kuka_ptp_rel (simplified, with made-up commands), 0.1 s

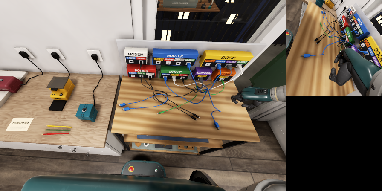R joints 73 87 -96 79 134 -57 -91, 435 -481 125, 6 -3 -100, 49 87 0, 9, tips 17 30 106, 18 65 108, 6 43 74, -10 40 66, -22 39 60. Torso joints 758. Base. Head 3 57. Camera 122 -3 666, 54 3 -84, 5 -100 0

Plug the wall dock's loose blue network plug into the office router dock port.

PTP_REL {A1 -0.42, A2 0.39, A3 0.11, A4 0.12, A5 0.18, A6 -2.94, A7 -1.31}
GRIP(9.3)
